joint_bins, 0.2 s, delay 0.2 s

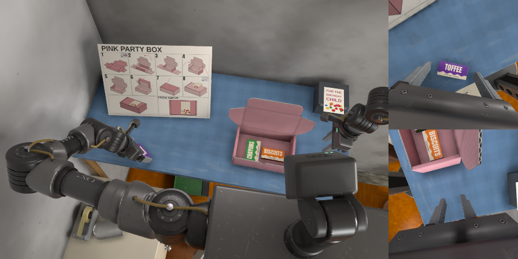R joints 99 33 -120 113 -52 0 -100, 475 -187 111, 1 21 -98, 100 -6 0, 34. L joints 84 83 -121 111 -36 -7 -109, 387 487 33, 27 -21 -94, -63 -78 0, 103. Torso joints 793. Base. Camera -80 164 1194, 45 10 -89, 16 -99 -3

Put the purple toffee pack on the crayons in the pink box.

128 128 128 128 128 128 128 80 127 128 128 127 129 128 128 163 128 128 128 128
